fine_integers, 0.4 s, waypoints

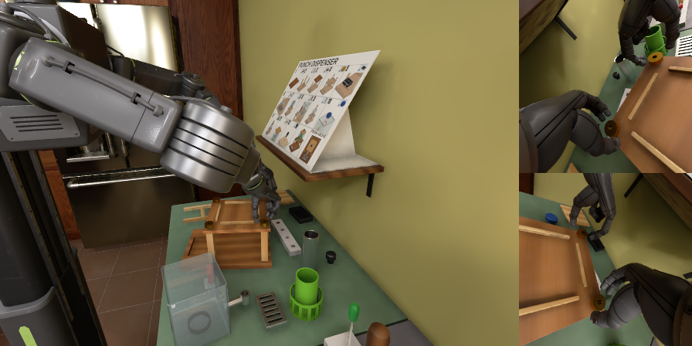R 483 -50 167, -8 -5 -100, 89 44 -9, 37, tips 12 15 104, 20 64 105, 5 64 105, -8 34 51, -18 33 46. L 523 102 168, -8 5 -100, -81 57 10, 37, tips 13 -15 104, 20 -64 105, 6 -64 105, -9 -34 52, -18 -33 47. Base. Camera 297 -662 549, 26 90 -36, 96 -29 -2
48269,-4960,16710,-16329,-26317,1311,3653,1232,1466,10431,1967,6384,10516,485,6374,10475,-804,3393,5112,-1822,3346,4588,52319,10228,16768,14223,-27487,-1312,3654,1278,-1502,10416,2020,-6434,10522,557,-6397,10490,-851,-3355,5168,-1829,-3325,4663,0,0,0

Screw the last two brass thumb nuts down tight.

48380,-5058,16770,-4953,-30818,1506,3727,1242,1405,10431,1965,6393,10512,482,6398,10471,-804,3445,5402,-1806,3335,4879,52628,10290,16829,24344,-18795,-796,3737,1271,-1454,10415,2018,-6463,10519,554,-6465,10487,-843,-3371,5481,-1815,-3339,4791,-16,6,1
